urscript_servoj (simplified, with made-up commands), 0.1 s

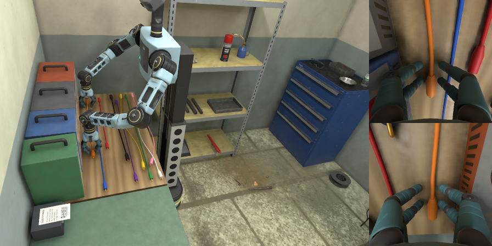R joints 35 48 -67 85 53 -69 42, 432 -287 867, 0 -5 -100, 100 -8 0, 29, tips 19 -22 131, 19 23 131, -19 23 131, -19 -22 131. L joints 33 31 -62 80 43 -77 42, 445 183 866, 0 5 -100, -100 3 0, 28, tips 19 22 131, 19 -22 131, -19 -22 131, -19 22 131. Torso joints 893. Base. Camera 457 1322 1916, -36 -72 -60, -93 35 13
right: servoj([0.6053, 0.8306, -1.1690, 1.4779, 0.9264, -1.2019, 0.7319])
right: rq_move(190)
right: set_thumb([0.019, -0.022, 0.131])
right: set_index([0.019, 0.023, 0.131])
right: set_middle([-0.019, 0.023, 0.131])
right: set_ring([-0.019, -0.022, 0.131])
left: servoj([0.5833, 0.5400, -1.0904, 1.3955, 0.7546, -1.3499, 0.7255])
left: rq_move(190)
left: set_thumb([0.019, 0.022, 0.131])
left: set_index([0.019, -0.022, 0.131])
left: set_middle([-0.019, -0.022, 0.131])
left: set_ring([-0.019, 0.022, 0.131])
set_torso([0.893])
set_base([0.000, 0.000, 0.0000])

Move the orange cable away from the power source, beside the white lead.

right: servoj([0.6061, 0.8300, -1.1691, 1.4771, 0.9257, -1.2025, 0.7318])
right: set_ring([-0.019, -0.023, 0.131])
left: servoj([0.5831, 0.5357, -1.0924, 1.3903, 0.7504, -1.3466, 0.7272])
left: rq_move(189)
left: set_middle([-0.019, -0.023, 0.131])
set_base([0.000, 0.000, -0.0001])
